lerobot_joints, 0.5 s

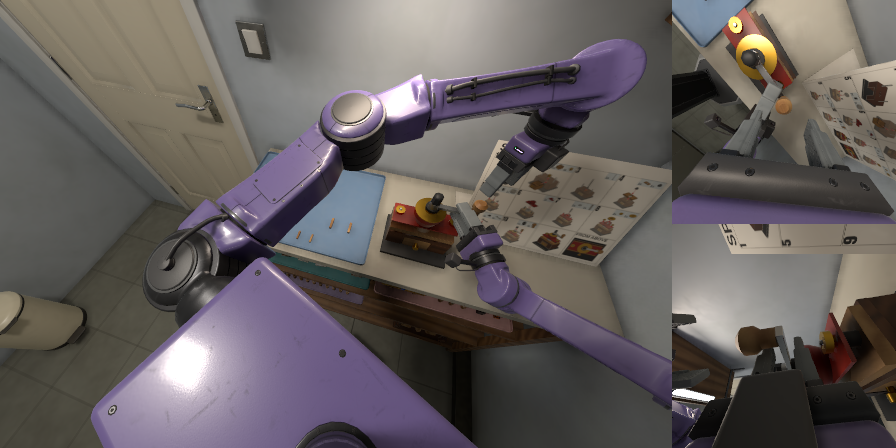R joints 91 37 56 105 130 -45 -110, 573 12 181, 66 75 1, 2 -1 -100, 28. L joints 104 0 89 48 -36 -123 -20, 588 -16 295, 0 -1 -100, 93 -37 0, 60. Torso joints 811. Base. Head 40 58. Camera 103 44 662, 41 34 -85, 64 -77 0
{"right_j1.pos": 90.7, "right_j2.pos": 36.8, "right_j3.pos": 56.2, "right_j4.pos": 105.4, "right_j5.pos": 129.8, "right_j6.pos": -45.3, "right_j7.pos": -110.2, "right_grip.pos": 30, "left_j1.pos": 104.2, "left_j2.pos": -0.3, "left_j3.pos": 89.3, "left_j4.pos": 47.8, "left_j5.pos": -36.1, "left_j6.pos": -122.6, "left_j7.pos": -20.3, "left_grip.pos": 64, "t1.pos": 810.6, "forward.pos": 0.0, "left.pos": 0.0, "turn_left.pos": 0.0, "pan.pos": 39.9, "tilt.pos": 57.9}

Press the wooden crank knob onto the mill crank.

{"right_j1.pos": 91.2, "right_j2.pos": 40.0, "right_j3.pos": 55.0, "right_j4.pos": 108.9, "right_j5.pos": 128.8, "right_j6.pos": -46.0, "right_j7.pos": -110.5, "right_grip.pos": 30, "left_j1.pos": 104.2, "left_j2.pos": -0.3, "left_j3.pos": 89.3, "left_j4.pos": 47.9, "left_j5.pos": -36.1, "left_j6.pos": -122.6, "left_j7.pos": -20.2, "left_grip.pos": 64, "t1.pos": 810.5, "forward.pos": 0.0, "left.pos": 0.0, "turn_left.pos": 0.0, "pan.pos": 39.9, "tilt.pos": 57.9}
